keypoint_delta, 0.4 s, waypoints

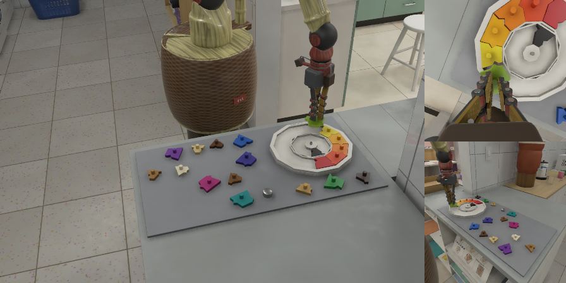R 295 840 1230, 0 100 0, -72 0 -69, 10. Base. Camera 922, -3 60 80, 100 6 0

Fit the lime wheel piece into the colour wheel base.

R500510500497500496504500502 B500500500
